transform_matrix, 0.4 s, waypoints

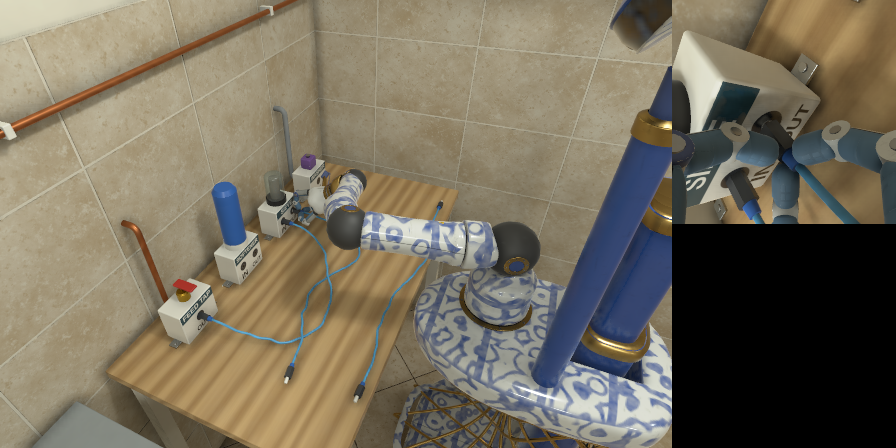R 692 -211 54, 77 -1 -64, -64 1 -77, 11, tips 0 -13 131, 13 8 132, -11 8 131. Camera 81 756 907, 35 -70 -63, -91 -42 -3
matrix: -0.014 -0.641 0.767 0.692 -1.000 0.012 -0.008 -0.211 -0.005 -0.767 -0.641 0.054; gripper: 0.011; thumb: 0.000 -0.013 0.131; index: 0.013 0.008 0.132; middle: -0.011 0.008 0.131

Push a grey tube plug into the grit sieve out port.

matrix: -0.011 -0.638 0.770 0.712 -1.000 0.011 -0.006 -0.207 -0.004 -0.770 -0.638 0.054; gripper: 0.000; index: 0.008 0.005 0.130; middle: -0.007 0.004 0.130
